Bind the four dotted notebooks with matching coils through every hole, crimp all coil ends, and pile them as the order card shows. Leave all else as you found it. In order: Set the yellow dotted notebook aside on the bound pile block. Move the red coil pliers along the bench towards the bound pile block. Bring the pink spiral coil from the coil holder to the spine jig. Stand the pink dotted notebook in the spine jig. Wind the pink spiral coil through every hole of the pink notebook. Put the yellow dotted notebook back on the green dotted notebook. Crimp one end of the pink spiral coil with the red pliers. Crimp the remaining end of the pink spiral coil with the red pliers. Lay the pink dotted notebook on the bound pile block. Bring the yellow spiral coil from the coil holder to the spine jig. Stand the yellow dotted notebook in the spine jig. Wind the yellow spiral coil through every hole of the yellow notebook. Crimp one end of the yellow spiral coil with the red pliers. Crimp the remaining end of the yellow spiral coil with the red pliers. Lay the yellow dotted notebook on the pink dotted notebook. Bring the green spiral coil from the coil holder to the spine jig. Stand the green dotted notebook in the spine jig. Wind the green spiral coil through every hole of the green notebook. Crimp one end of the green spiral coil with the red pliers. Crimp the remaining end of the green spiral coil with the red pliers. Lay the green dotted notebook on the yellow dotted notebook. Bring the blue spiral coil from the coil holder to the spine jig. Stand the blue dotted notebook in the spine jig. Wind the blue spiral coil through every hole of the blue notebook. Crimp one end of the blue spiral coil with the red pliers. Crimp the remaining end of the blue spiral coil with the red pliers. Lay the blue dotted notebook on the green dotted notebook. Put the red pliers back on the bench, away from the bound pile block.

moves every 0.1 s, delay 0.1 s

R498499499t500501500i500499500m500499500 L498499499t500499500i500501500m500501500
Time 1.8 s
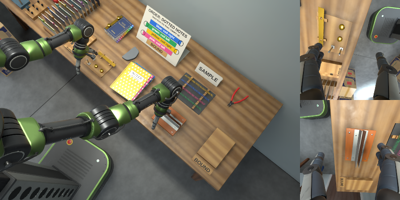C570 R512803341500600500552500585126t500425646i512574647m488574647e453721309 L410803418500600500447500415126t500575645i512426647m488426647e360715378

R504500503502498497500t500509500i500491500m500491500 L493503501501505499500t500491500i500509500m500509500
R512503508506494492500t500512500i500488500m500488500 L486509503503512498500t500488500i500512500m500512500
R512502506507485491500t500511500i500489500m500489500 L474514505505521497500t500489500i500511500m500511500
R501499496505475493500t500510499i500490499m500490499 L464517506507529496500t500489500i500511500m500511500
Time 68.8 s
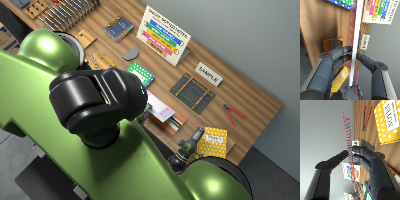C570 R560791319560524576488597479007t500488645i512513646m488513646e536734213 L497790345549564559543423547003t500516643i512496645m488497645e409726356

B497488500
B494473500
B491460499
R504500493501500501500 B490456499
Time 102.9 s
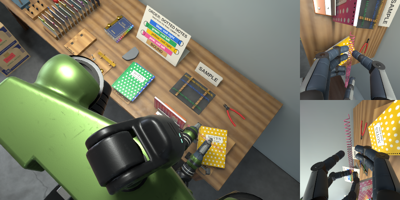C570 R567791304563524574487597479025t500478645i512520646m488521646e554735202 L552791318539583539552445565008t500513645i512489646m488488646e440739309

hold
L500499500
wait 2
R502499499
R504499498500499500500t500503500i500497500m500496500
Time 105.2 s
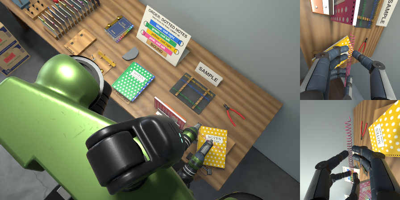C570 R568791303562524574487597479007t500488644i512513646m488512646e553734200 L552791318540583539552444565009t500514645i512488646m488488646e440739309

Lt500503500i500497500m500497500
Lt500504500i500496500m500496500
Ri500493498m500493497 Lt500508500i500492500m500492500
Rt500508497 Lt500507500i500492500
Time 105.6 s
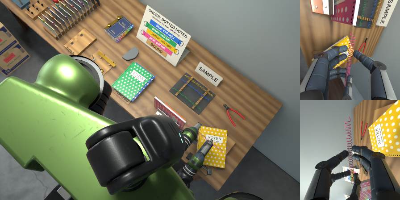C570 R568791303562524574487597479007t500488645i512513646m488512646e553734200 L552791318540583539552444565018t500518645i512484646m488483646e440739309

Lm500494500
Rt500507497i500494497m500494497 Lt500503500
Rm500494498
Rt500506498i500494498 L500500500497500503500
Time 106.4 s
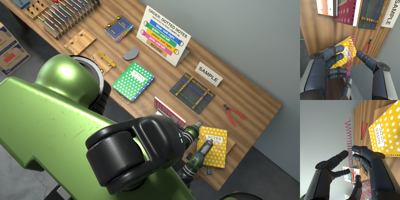C570 R568791303562524574487597479007t500488645i512513646m488512646e553734200 L552791318529591528557460571029t500524645i512478646m488478646e442739307

L502497504476500524500
L495497509478501521500
L482497519483501516500
Rt500507498m500494498 L467499530490501510500
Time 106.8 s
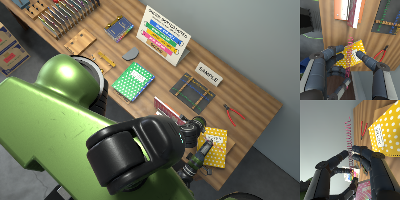C570 R568791303562524574487597479007t500488645i512513646m488512646e553734200 L550790320505600504563494577029t500524645i512478646m488478646e450740304

L457502538
L453507541499502502500
Rt500507497i500494498 L453511542
Rt500506497i500495498 L458514538501503500500
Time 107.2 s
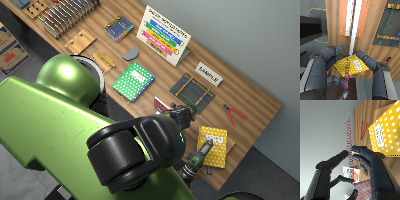C570 R568791303562524574487597479008t500488645i512513646m488512646e553734200 L536792334501600499565500576029t500524645i512478646m488478646e441739299

Rm500495498 L465513532
Rt500505498 L475510522
Rt500506498 L486505513501501501500
Rt500507498i500494498m500494498 L494502505
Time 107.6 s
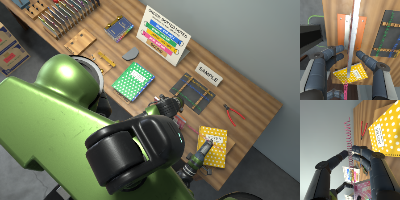C570 R568791303562524574487597479008t500487645i512513646m488512646e553734200 L526796342501600500566500575029t500524645i512478646m488478646e435738294

hold
Rt500507497
hold
hold
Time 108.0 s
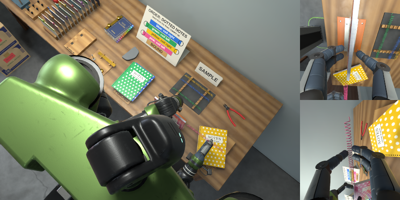C570 R568791303562524574487597479008t500488645i512513646m488512646e553734200 L526796343500600500567500575029t500524645i512478646m488478646e436738294

Rt500506498
hold
L500500500
hold
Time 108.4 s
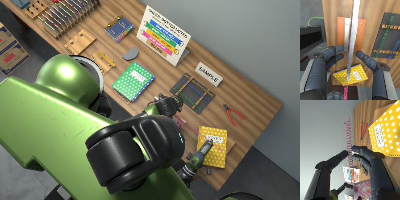C570 R568791303562524574487597479008t500487645i512512646m488512646e553734200 L526796343500600500567500575029t500524645i512478646m488478646e436738294

hold
Lt500493500i500507500m500508500
Lt500489500i500510500m500511500
Lt500489500i500511500m500511500
Lt500497499i500502500m500502499
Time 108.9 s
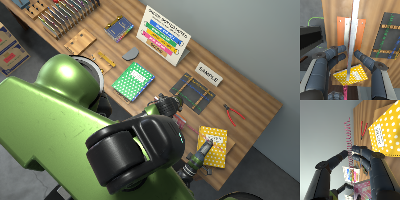C570 R568791303562524574487597479008t500487645i512512646m488512646e553734200 L526796343500600500567500575012t500515645i512486646m488486646e436738294

Rt500506498i500495498m500495499 Lt500490496i500508498m500508497
Lt500498500i500501500m500501500
Lt500491497i500507498m500507498
Lt500486493i500511495m500512495
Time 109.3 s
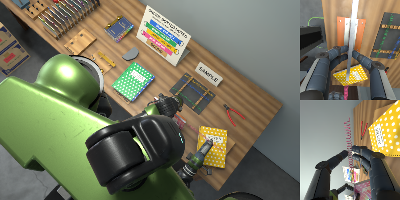C570 R568791303562524574487597479008t500487645i512512646m488512647e553734200 L526796343500600500567500575005t500511644i512489646m488489646e436738294

Rt500505498m500496498 Lt500484492i500513494m500514494
Ri500496498 Lt500486493i500511495m500512495
Rt500504498 Lt500488495i500510496
Lm500511496
Rt500505498i500495498 Lt500489495
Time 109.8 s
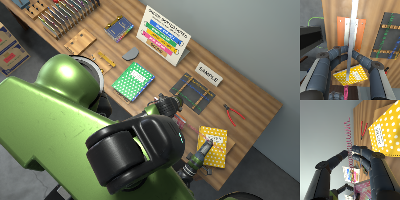C570 R568791303562524574487597479008t500487645i512512646m488512646e553734200 L526796343500600500567500575003t500510644i512490645m488490645e436738294

Rt500507497i500494498m500495498 Li500509497m500510496
Rt500509497i500493498m500493498 Lt500490495i500508497
R499499500496500503500 Lt500490496m500509496
R499498501492501506500m500493497 Lt500491496
R498497502486501510500t500508497 Lm500509497
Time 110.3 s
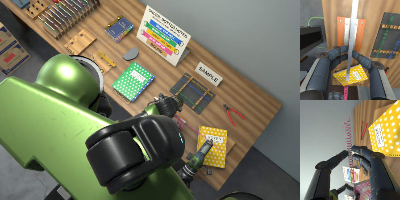C570 R568791303562527574486596477007t500487645i512512646m488512646e554734199 L526796343500600500567500575003t500510644i512489645m488490645e436738294

R497496502483501512500t500507497m500494497 Li500507497
R496496502484501511500t500506498i500494498m500495498
R496497502487500509500
R497498501492500506500 Lt500492497m500508497
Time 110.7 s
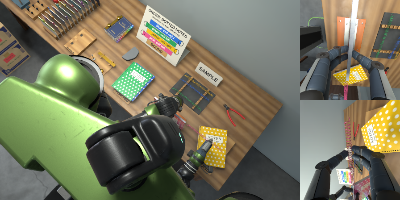C570 R567791304558547566473588461008t500487645i512512646m488512646e556731193 L526796343500600500567500575004t500510644i512489645m488490646e436738294

R499499501496500503500i500495498
Rt500506498 Li500506498
hold
Rm500496499
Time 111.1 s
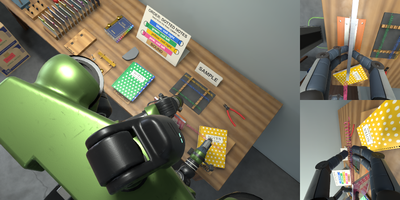C570 R567790304557553563470585456008t500487645i512512646m488512646e556731192 L526796343500600500567500575004t500510644i512489646m488490646e436738294

Lt500492497
Rt500505498 Lm500507497
Lt500493497
Li500505498
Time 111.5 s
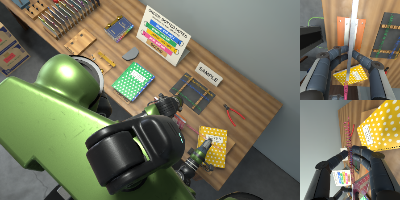C570 R567790304557552564470585456008t500487645i512512646m488512646e556731192 L526796343500600500567500575004t500510644i512489646m488490646e436738294

Ri500496498
hold
hold
R498500500i500495498
R496500500500500501500t500506498m500495498
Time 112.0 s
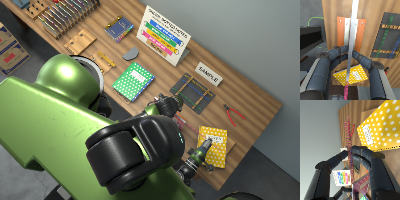C570 R567790304557552564470585456008t500487645i512512646m488512646e556731192 L526796343500600500567500575004t500510644i512489646m488490646e436738294

R495500501
R494500502501500502500
R494500503
R494500503
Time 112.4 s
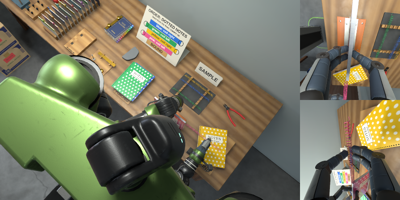C570 R565791305556553564469585457008t500487645i512512646m488512646e557731194 L526796343500600500567500575004t500510644i512489646m488490646e436738294

R495499503
R497499503
R498499503
hold
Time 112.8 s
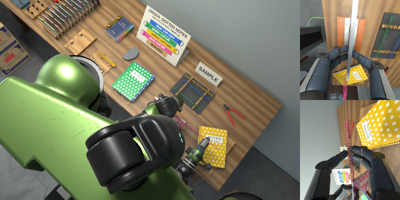C570 R564790306556553564469585457008t500487645i512512646m488512646e557732195 L526796343500600500567500575004t500510644i512489646m488490646e436738294

R499500502
L500500499
R499500502
R498500502
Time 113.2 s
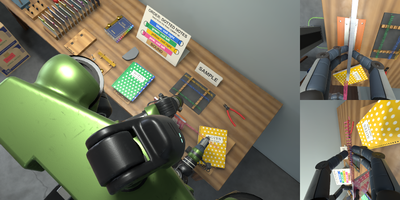C570 R564791306556553564469585457008t500487645i512512646m488512646e557732195 L526796343500600500567500575004t500510644i512489646m488490646e436738294

R498499503
R500499500 L499500500
hold
hold
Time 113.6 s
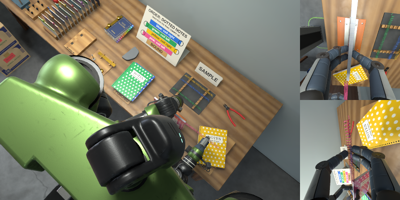C570 R564790307556553564469585457007t500487645i512512646m488512646e557732195 L526796343500600500567500575004t500510644i512489646m488490646e436738294

hold
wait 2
R500500501494501505500
R500499502488502510500
R500497503483502514500
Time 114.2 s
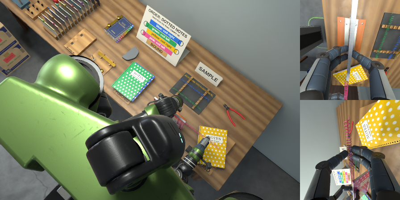C570 R564791307554559560465581453007t500487645i512512646m488512646e556731194 L526796343500600500567500575004t500510644i512489646m488490646e436738294

R500496503482502516500
R501496503481501516500
R501496502481501516500
R501497503482500516500
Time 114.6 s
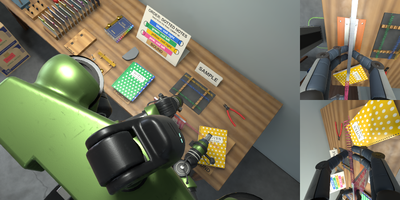C570 R565790307542579544450561438007t500487645i512512646m488512646e550731191 L526796343500600500567500575004t500510644i512489646m488490646e436738294

R501497503482501516500
R501497503482501517500
R501498503481501517500
R502498503481501517500
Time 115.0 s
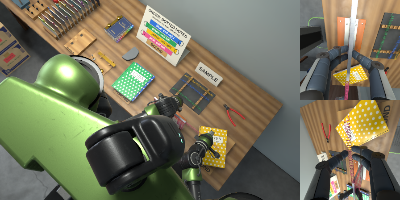C570 R565790308526593525440536429007t500487645i512512646m488512646e542733196 L526796343500600500567500575004t500510644i512489646m488490646e436738294

R502499503481500516500
R501499503481500516500
R501499503481500516500
R501499503481501517500
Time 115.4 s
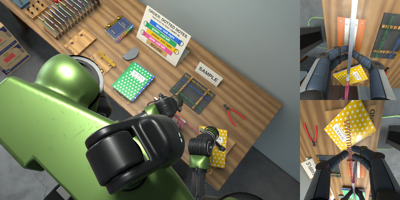C570 R565790308508600504435508424007t500487645i512512646m488512646e538737207 L526796343500600500567500575004t500510644i512489646m488490646e436738294

R502500503481501517500
R502500503481501516500
R502500503482501516500
R502500502482501516500
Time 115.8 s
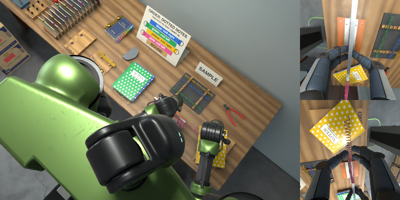C570 R566790309490598482436480426007t500487645i512512646m488512646e538740223 L526796343500600500567500575004t500510644i512489646m488490646e436738294

R502500502481501516500
R502501502481501516500
R502501502481501516500
R502501502481501516500
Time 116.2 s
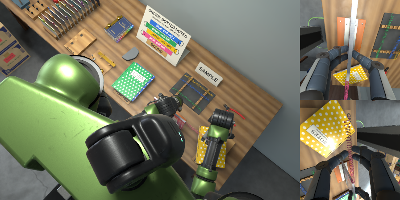C570 R566790309472588462441453434007t500487645i512512646m488512646e543740238 L526796343500600500567500575004t500510644i512489646m488490646e436738294

R502501502481501516500
R502501502482501516500
R502502502482501516500
R502502501482501516500
